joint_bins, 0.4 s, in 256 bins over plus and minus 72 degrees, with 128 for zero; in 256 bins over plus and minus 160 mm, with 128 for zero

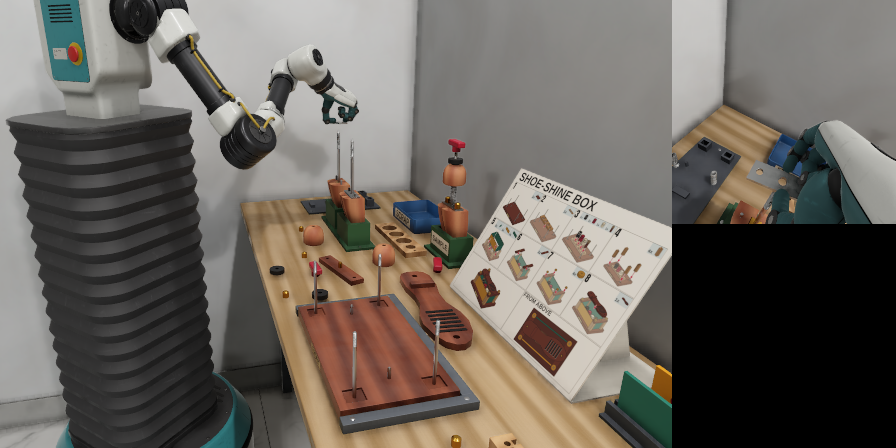R joints 3 36 124 16 -84 62, 462 -361 301, 25 22 -94, 77 -63 6, 10, tips 17 29 106, 18 64 109, 6 44 66, -10 42 58, -22 41 53. Torso joints 453. Base. Camera -842 -1169 536, 80 50 -33, 53 -85 -1

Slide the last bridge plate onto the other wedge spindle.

116 128 128 120 146 140 19 128 128 128 128 128 128 128 128 128 128 128 128 128 128 128 128 128 128 128
